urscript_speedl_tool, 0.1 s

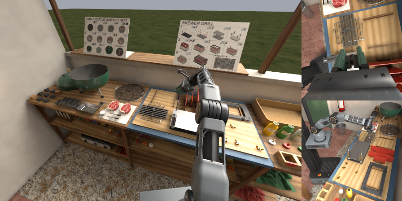R 191 470 680, -62 76 20, 30 0 95, 28. Base. Camera 718, 0 63 77, 100 0 0

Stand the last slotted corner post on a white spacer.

speedl(in_tool([-0.016, -0.005, 0.022, 0.00, 0.00, 0.00]), a=5)
rq_move(255)
set_base([0.000, 0.000, 0.00])
